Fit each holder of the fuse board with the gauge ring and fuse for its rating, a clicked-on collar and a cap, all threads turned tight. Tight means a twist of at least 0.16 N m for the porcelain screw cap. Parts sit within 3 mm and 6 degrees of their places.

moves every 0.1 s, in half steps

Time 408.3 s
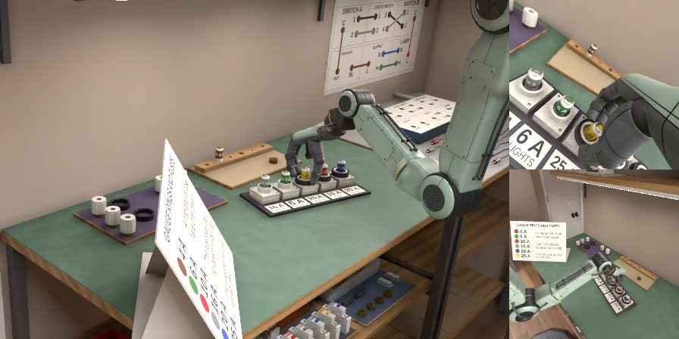C523 R545668647500600501435499576044t518522649i531585650m508586650r487552567e611636557

Rt500495499i500506500m500506500r500499503
Rt501493499i500509500m500508500r500499506
Rt501497500i499506500m500505500r500499506
Rt501500500r500499507
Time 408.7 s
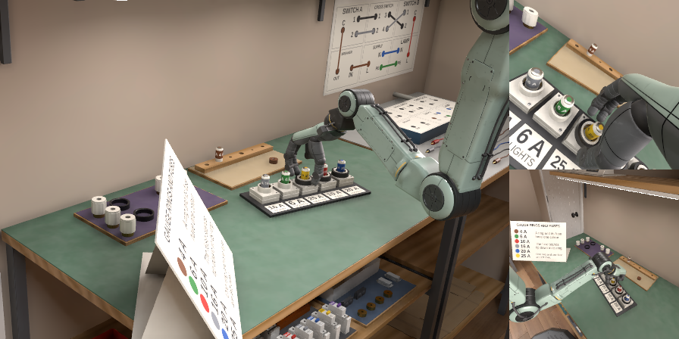C523 R545668647500600500435500576058t519516648i531593650m508594650r487551573e611636557

Rt500502500r500499506
Rt500502500r500498505
hold
R500498500
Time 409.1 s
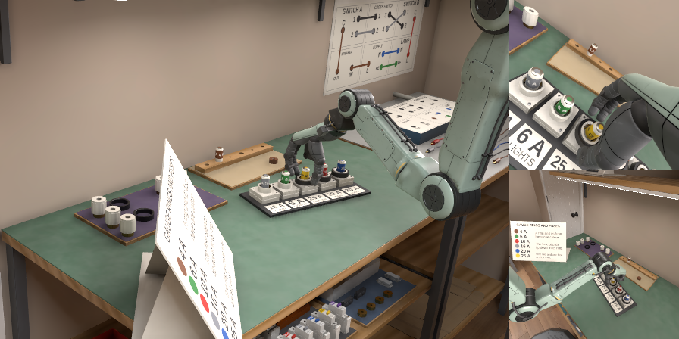C523 R545668647500600500435500576056t519519648i530593650m508594650r487549579e611636557

R500486500
R500474500
R496472498
R490474493500496500500
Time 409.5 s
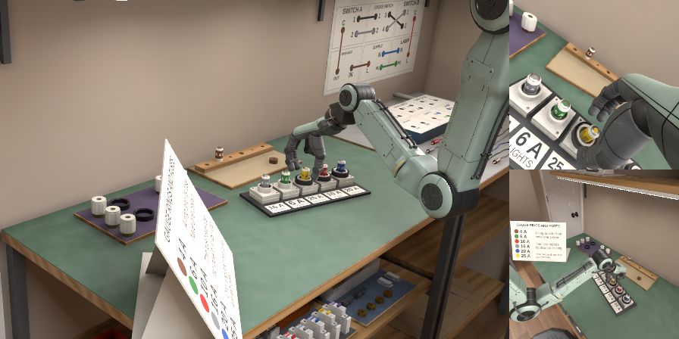C523 R544663646500600500435499576056t519519648i530593650m508594650r487548579e611636558

R465472479500490500500
R440470465500484500500
R422478455500478500500
R414488451497476500500
